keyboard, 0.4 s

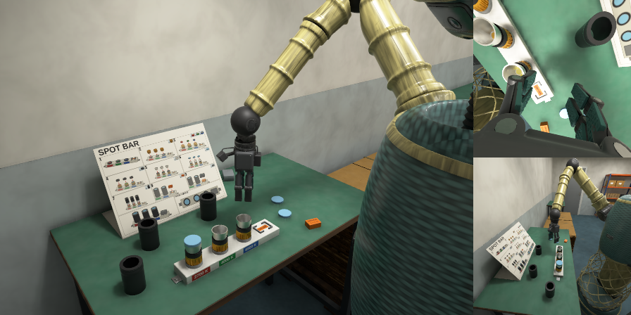R 22 549 967, -1 100 0, 10 0 99, 66. Base. Camera 1496, 0 41 91, 100 0 0

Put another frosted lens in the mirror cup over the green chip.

> d57 f9 w77
